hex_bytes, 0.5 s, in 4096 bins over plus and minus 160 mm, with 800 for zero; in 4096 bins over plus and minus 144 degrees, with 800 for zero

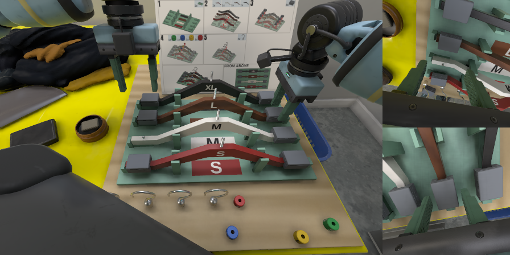R 239 334 324, 0 100 -1, -2 1 100, 48. L -121 250 317, 0 97 -26, 100 1 2, 62. Base. Head 26 52. Camera 413, 0 79 61, 100 0 0

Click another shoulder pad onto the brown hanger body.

8078007FF800800800E6A8008008008008008006F5800800800800800
